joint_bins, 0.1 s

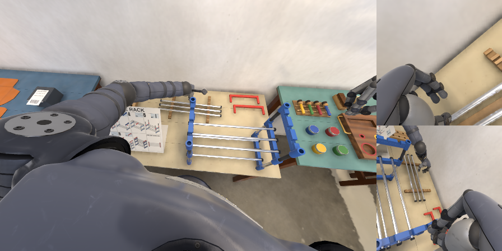R joints 69 70 -48 108 107 -80 -27, 468 -280 522, 0 1 -100, 43 90 1, 0, tips 14 41 124, 24 47 125, 6 51 124, -10 41 61, -21 40 55. L joints 50 30 -81 59 24 -43 73, 641 258 94, 0 0 -100, -97 -26 0, 22, tips 15 -29 124, 24 -65 125, 7 -65 125, -10 -40 66, -22 -39 59. Torso joints 829. Base. Head 25 63. Camera 108 26 820, 41 19 -89, 42 -91 0

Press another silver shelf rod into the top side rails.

128 128 128 128 128 128 128 0 128 128 128 128 128 128 128 128 128 128 128 128 128 128 128 126 123 128 119 126 132 128 57 128 128 128 128 128 128 128 128 128 128 128 128 128 128 128 128 128 128 128 128 128
